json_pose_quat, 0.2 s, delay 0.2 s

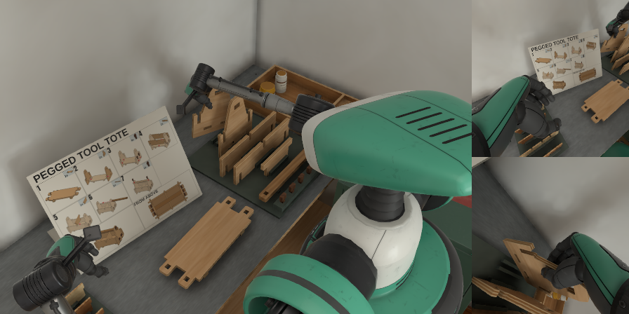R 688 -384 179, -17 -49 -86, 98 -17 -11, 3, tips 17 37 124, 17 57 122, 2 53 123, -13 58 122, -28 68 109. L 438 270 316, -14 -48 -87, -97 26 1, 34, tips 15 -23 124, 21 -71 125, 4 -71 125, -12 -72 122, -27 -74 109. Base. Camera -97 543 1131, 42 -58 -70, -81 -59 0
{"right": {"position": [0.688, -0.384, 0.179], "rotation": [0.131, 0.727, 0.633, -0.234], "gripper": 0.003, "thumb": [0.017, 0.037, 0.124], "index": [0.017, 0.057, 0.122], "middle": [0.002, 0.053, 0.123], "ring": [-0.013, 0.058, 0.122], "little": [-0.028, 0.068, 0.109]}, "left": {"position": [0.438, 0.270, 0.316], "rotation": [0.206, 0.590, -0.765, 0.153], "gripper": 0.034, "thumb": [0.015, -0.023, 0.124], "index": [0.021, -0.071, 0.125], "middle": [0.004, -0.071, 0.125], "ring": [-0.012, -0.072, 0.122], "little": [-0.027, -0.074, 0.109]}, "base": [0.000, 0.000, 0.000]}

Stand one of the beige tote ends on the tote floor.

{"right": {"position": [0.688, -0.385, 0.179], "rotation": [0.134, 0.727, 0.632, -0.234], "gripper": 0.000, "thumb": [0.019, 0.071, 0.106], "index": [0.020, 0.040, 0.114], "middle": [0.005, 0.041, 0.116], "ring": [-0.012, 0.058, 0.122]}, "left": {"position": [0.438, 0.270, 0.317], "gripper": 0.033, "thumb": [0.015, -0.022, 0.125], "little": [-0.027, -0.073, 0.109]}}
